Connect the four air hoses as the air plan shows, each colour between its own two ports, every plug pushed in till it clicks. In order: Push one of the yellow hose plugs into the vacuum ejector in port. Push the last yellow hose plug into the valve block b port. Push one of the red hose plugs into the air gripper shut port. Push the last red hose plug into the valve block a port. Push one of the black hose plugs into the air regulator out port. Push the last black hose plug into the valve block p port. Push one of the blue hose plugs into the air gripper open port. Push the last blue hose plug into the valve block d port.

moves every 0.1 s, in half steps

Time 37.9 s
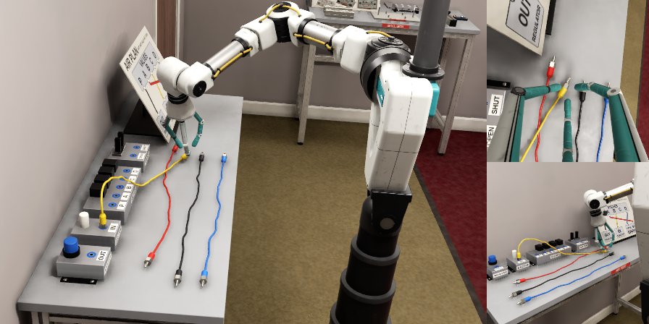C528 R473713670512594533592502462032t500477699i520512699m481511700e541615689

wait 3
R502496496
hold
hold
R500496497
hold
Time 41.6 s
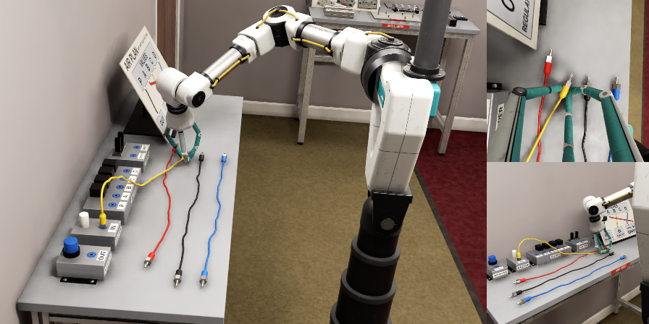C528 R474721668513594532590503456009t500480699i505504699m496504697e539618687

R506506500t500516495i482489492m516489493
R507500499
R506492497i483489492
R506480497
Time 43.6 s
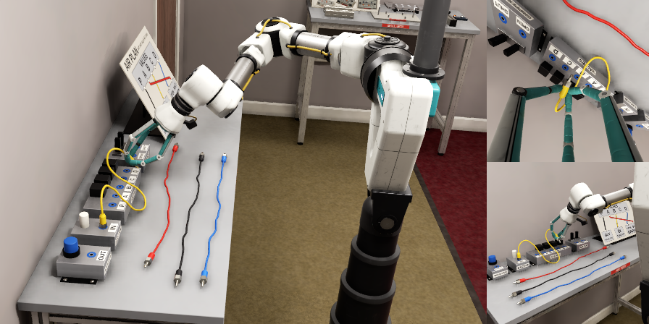C528 R439693605435576501506506400007t500481698i505503698m497504697e534625682

R451540461480526532500
R466536477489514518500
R476528489t500512497i486491493m512491494
R487516495t500509498i489493495m509493496
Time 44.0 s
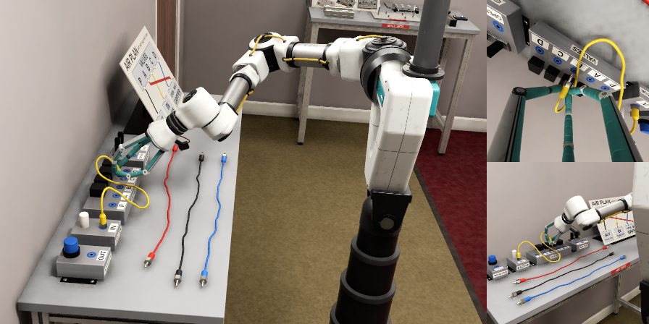C528 R432699601427569502497500400007t500481699i505503698m496504697e531635677

R496508498
hold
hold
hold
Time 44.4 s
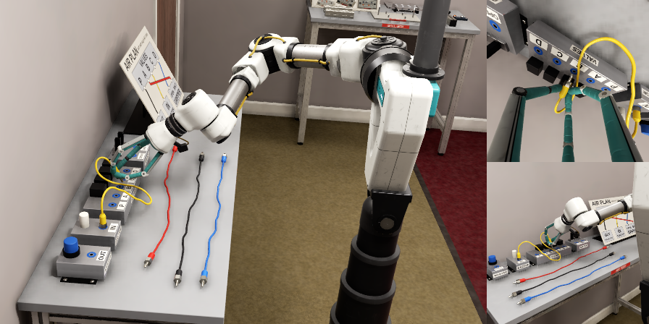C528 R432699601427568502497500400008t500480699i505503698m496504698e531636677

hold
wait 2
R503504497499502501500
R504512496
R502516496
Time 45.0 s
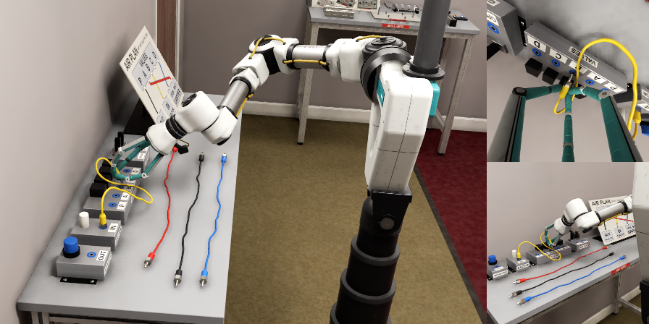C528 R432701601427568502496499400008t500480699i505503698m496504698e531637677

R497514497
R493508495
R493506495
R493504495
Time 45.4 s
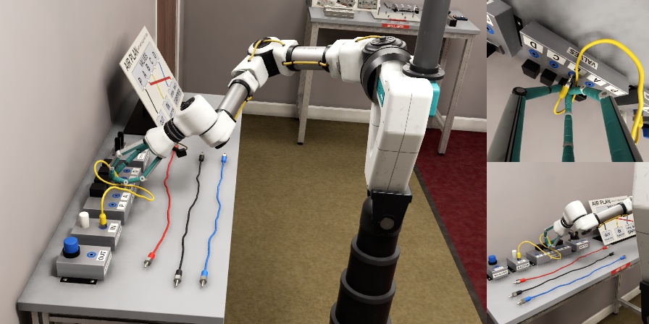C528 R431703601427568502496499400008t500480699i505503698m496504698e530639676

R494504497500500503500
R501504499499500511500
R513504499500500524500e521530511
R523504498501500537500e529544514
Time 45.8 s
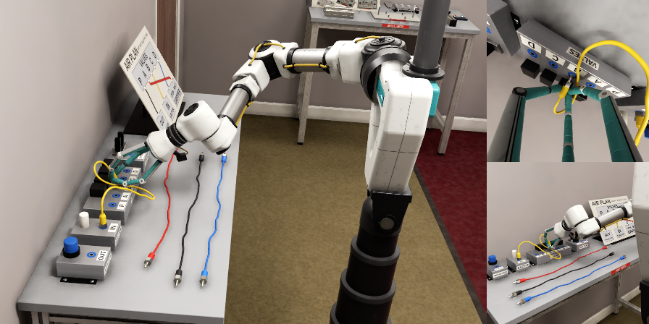C528 R431703601421562502496499400008t500480699i505503698m496504698e532641676

R528506499502500544500
R527508497501500545500t500512497i487492494m512492495
R526510498501500540500t500514496i485491493m514491494
R519508497500500527500t500516495i482489491m516489492
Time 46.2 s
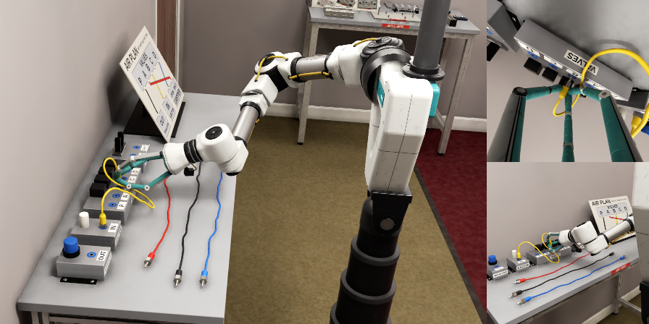C528 R434703601409541503496498400007t500481699i504503698m496504698e537650677

hold
R504502496500500506500t500516495
hold
hold
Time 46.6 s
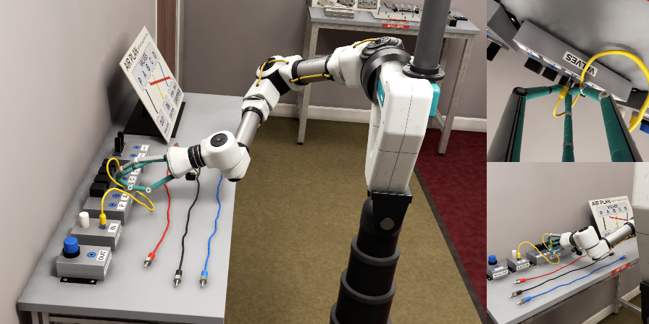C528 R435704601407537503496498400007t500481699i504503698m496504698e538653677

R501500499
hold
R501504499500500497500
R501508499499500496500
R501512499
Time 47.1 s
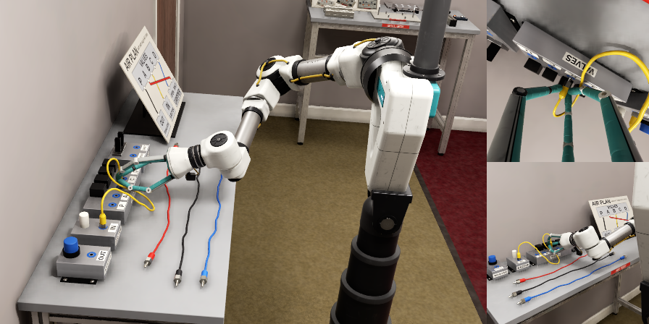C528 R435704601407538503497498400007t500481699i504503698m496503698e538653677

R501516499500500497500
hold
hold
R503506497
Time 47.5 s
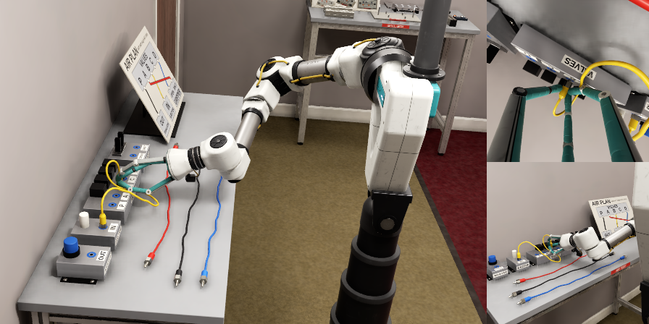C528 R435705601407538503497498400007t500481699i504503698m496503698e538654677

hold
hold
R501502499t500515496i486491493m514491494
R501498499t500508498i497497497m503497498
R499490501501500489500t500501500i510505501m491505501
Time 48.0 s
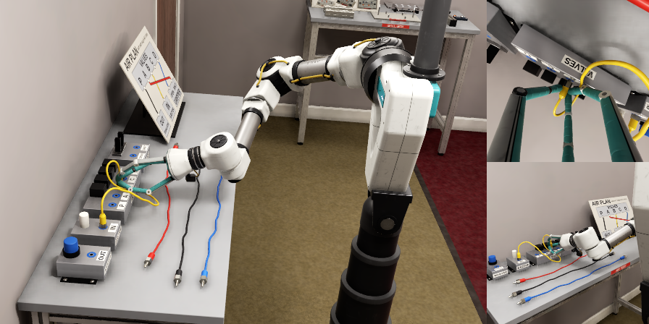C528 R435705601408538503497498400008t500481699i504504698m495504698e538654677

R496482504501500475500t500498501i514507502m486507502e488456511
R493474507500500452500i516507502m486506502e474424510
R490472507500500435500i513506501e462400505
R488476505498500423500i509504501m498501500
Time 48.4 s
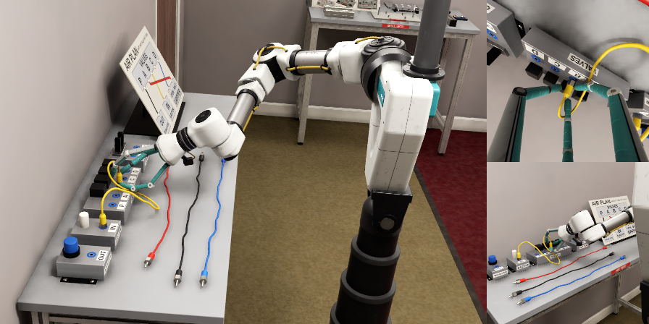C528 R434704602422562503496499400032t500479700i521512699m481511700e535644678

R489482502500498419500
R487488501500500416500i498499500
R489490499498500418500i495498500
R489492497498500423500
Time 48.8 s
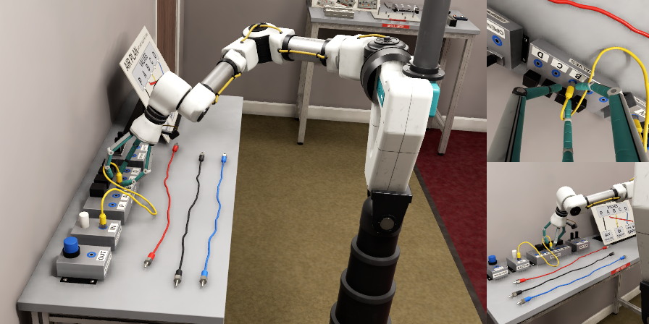C528 R433704604458591502496501400031t500479700i520512700m482511699e524627672

R490496495498500435500i497499500
R495498494498500448500
R496498496498500462500
R499498496500500476500
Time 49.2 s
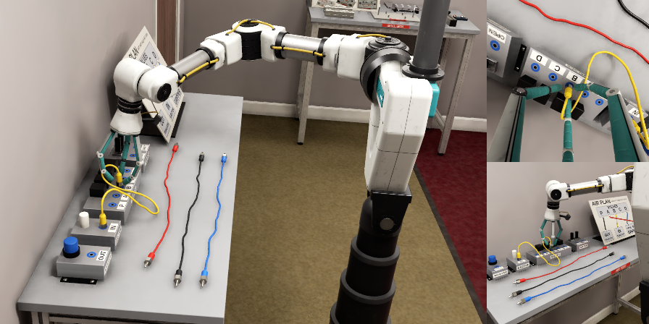C528 R433704603487599500497500400029t500479700i518511700m482511699e516622660

hold
hold
hold
Rm499500501
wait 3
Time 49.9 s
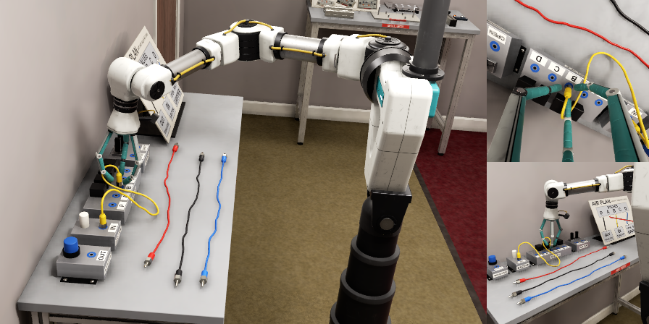C528 R434704603490599501497500400029t500479700i518511700m482510700e514621657

R503500500
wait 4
Rm498501500
R503498497t500505500i496497500m504498500
Rt500511500i491494500m510495500
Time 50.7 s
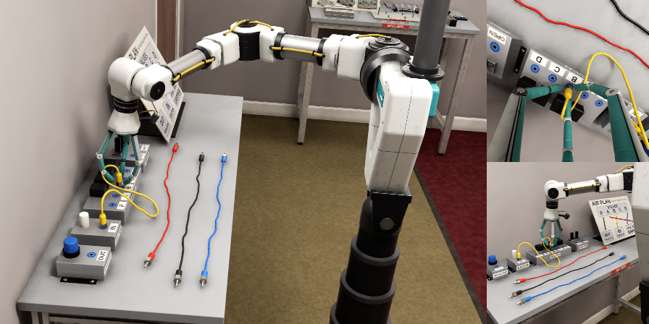C528 R434705603490599501497500400027t500480700i517510700m483510700e515622657

R504498496499498501500t500504499i496497499m505497499
Rt500512496i485491494m515491494
Rt500521491i474485487m527484487
Rt500521492i475486489
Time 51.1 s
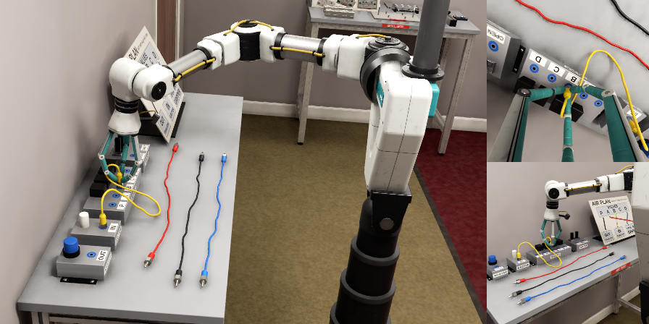C528 R434705603489599500498500400009t500488698i509505698m490506699e515622658

R501504499t500520493
R501516499
R501530499e497512494
R503542497t500522491i473484487m528483486
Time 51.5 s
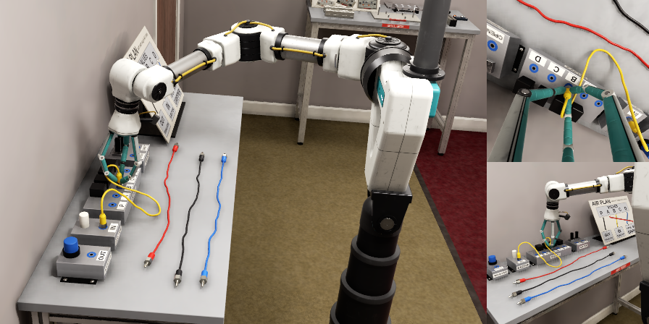C528 R434706603489599500498499400009t500489698i509506698m490506698e515622658

R503548500t500525490i470482485m531482484
R501548499t500527489i467480483m534480482
R501542499
hold
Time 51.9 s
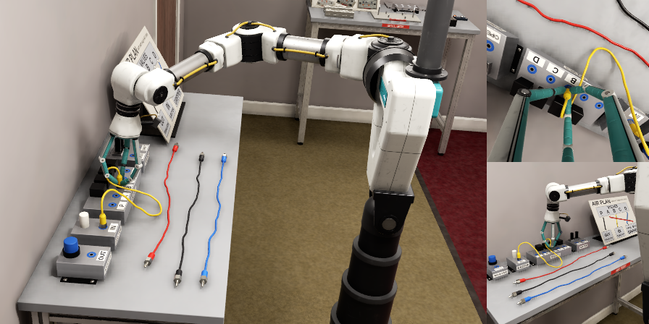C528 R434707603488599500498499400008t500489698i508505697m491505698e515623657

R500534500
R500516500
R500502500
R501496499
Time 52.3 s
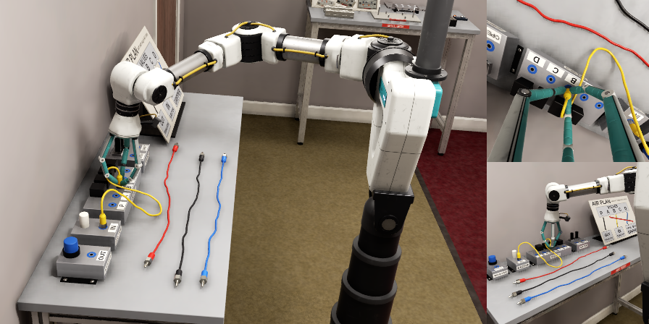C528 R434707603489599500498499400008t500490698i508506698m491506698e515623657

R503492497
hold
hold
Rt500522492i474484487m528483487
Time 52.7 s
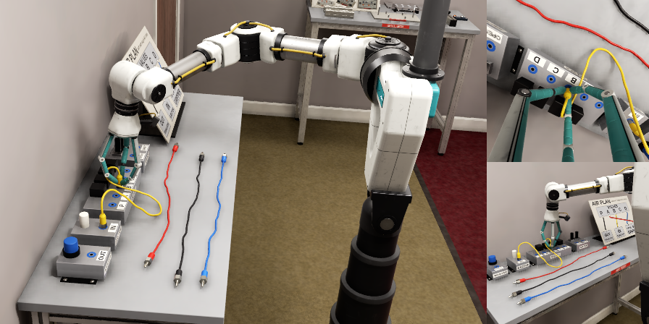C528 R434707603489599500498500400008t500489698i508506698m491506698e515622658

R501494499t500519493i477486489m524485488
Rt500517493i478487490m523486489
Rt500508497i489493495m512492494
Rt500495500i503501500m497501499
Rt500489501i510505501m490505500
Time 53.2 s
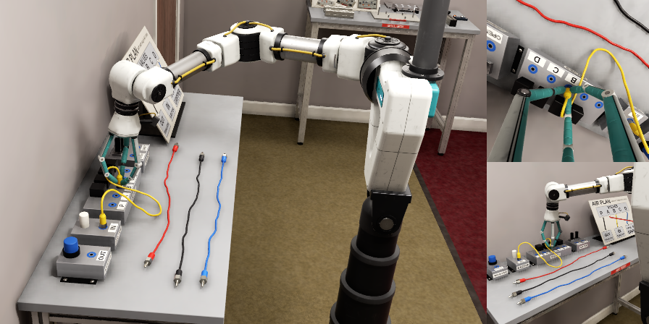C528 R434706603489599500498500400011t500488698i510506698m490506699e515622658

Rt500488501i511506501m489506501
Rt500493501m490506502
Ri503502500m493504501
Rt500501500m493503501
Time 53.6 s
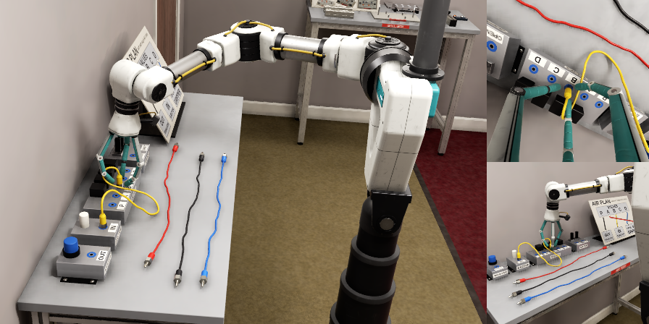C528 R434706603489599500498500400032t500477699i520512699m482511699e515622658

R503494497i499499500
R503482497
R509454498501498499500m493502502
R518412499503490497500e502454509
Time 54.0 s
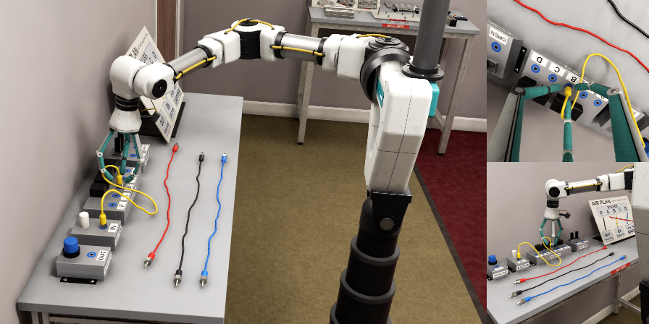C528 R434703603489599500498500400034t500477699i520511699m478513700e515621659

R534384507506476495500m497501501e508438517
R553384525512456489500m501499500e519434526
R569410546516438485500m504498499
R573440569518426481500m505498499
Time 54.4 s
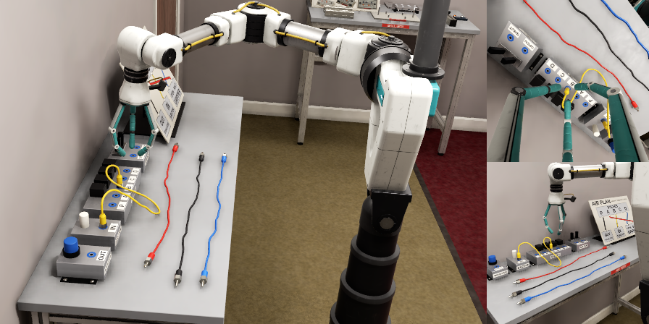C528 R443684608494600505525506403034t500477699i519511699m478512700e518610663

R571468587518422481500
R564488604519422480500
R558500618521422481500e547494560
R552512629521424481500e551498562
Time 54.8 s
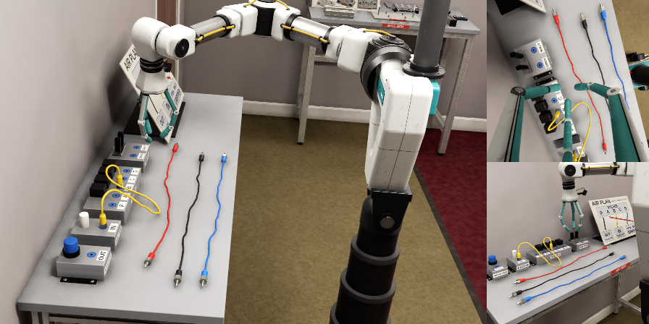C528 R455682627500599515567511426032t500477699i519511699m480511700e525608673

R546522637519426483500e554504562
R540532642516430482500e559514562
R533540643515434484500e558516558
R528550642515440487500
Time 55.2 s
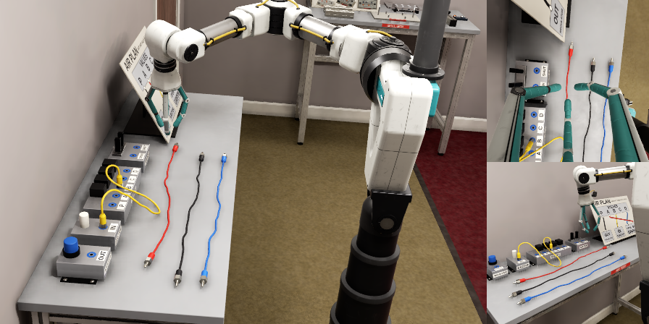C528 R461688653502597525591508460032t500477699i519511699m480511700e535609684

R523562638515446487500
R518576633515452489500
R511584619512458492500
R508588595509466495500
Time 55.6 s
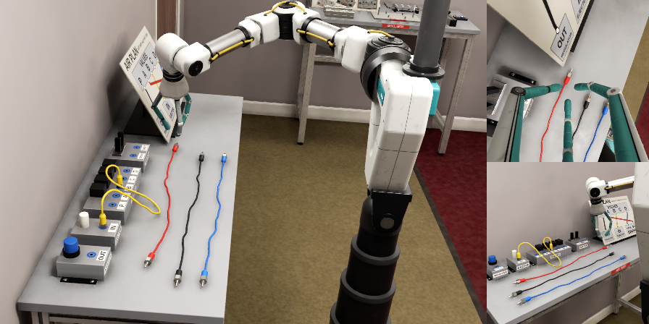C528 R464701676500595532599504488032t500477699i519511699m480511700e544614691

R505582565507476496500
R504572537
R502554517
R501530504500498500500
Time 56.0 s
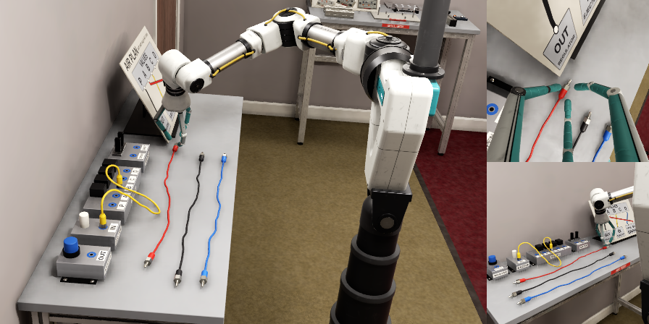C528 R464713683500594534600502495032t500477699i519511699m480511700e547620693

R501510499500498500500e500500500
hold
hold
hold
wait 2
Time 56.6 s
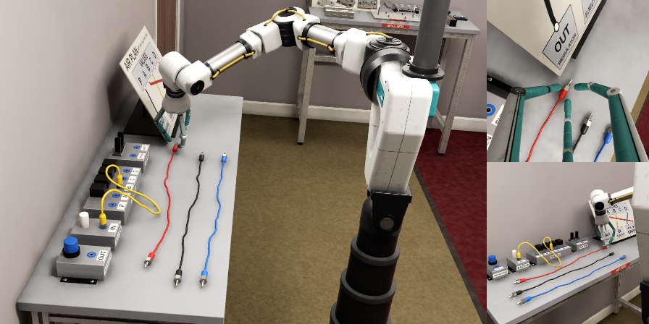C528 R464714683499594534600502496032t500477699i519511699m480511700e546620693

hold
R501496499
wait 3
Rt500491500i491495500m509495500
hold
Rt500494500i492496500m508495500
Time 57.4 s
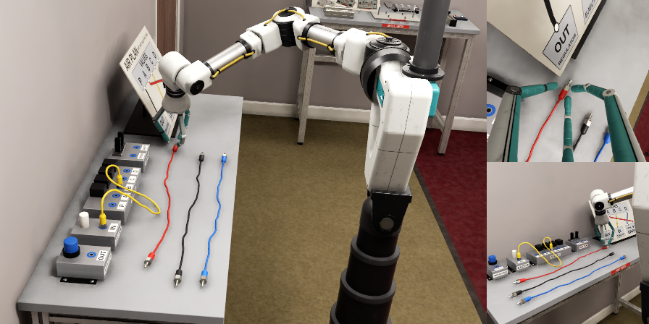C528 R464714683499594534600502496026t500469699i512506699m488507700e546620693

hold
hold
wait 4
R509504492500504500500
R513512485500508500500
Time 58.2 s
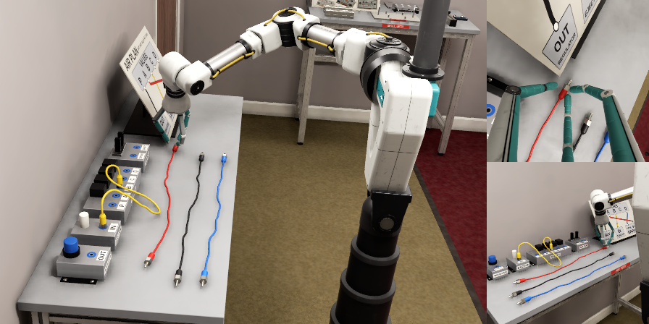C528 R464715683500594534600502495023t500469699i510506699m490505700e546620693

R515524484500508500500
R509532489
R506530495
R503522497
